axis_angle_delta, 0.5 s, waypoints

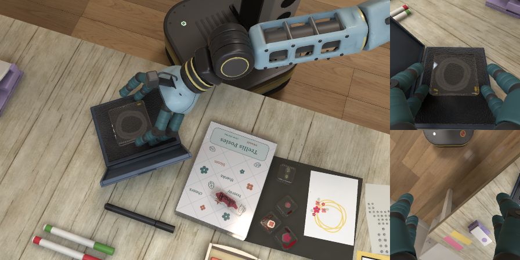R 408 54 253, 0 0 -100, 0 100 0, 112, tips 19 -66 131, 19 66 131, -19 66 131, -19 -66 131. L 453 374 40, 76 -9 -64, -12 -99 0, 86, tips 19 52 131, 19 -51 131, -19 -48 132, -19 49 132. Camera 486 663 738, -15 -30 -94, -90 44 1

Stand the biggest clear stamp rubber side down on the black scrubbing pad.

right position: 0.0 0.0 0.0; rotation: 0.71 -0.71 0.00 0.1
left position: -0.7 0.0 2.3; gripper: 8.7; thumb: 0.0 0.0 0.0; index: 0.0 0.0 0.0; middle: 0.0 -0.3 -0.1; ring: 0.0 0.3 -0.1
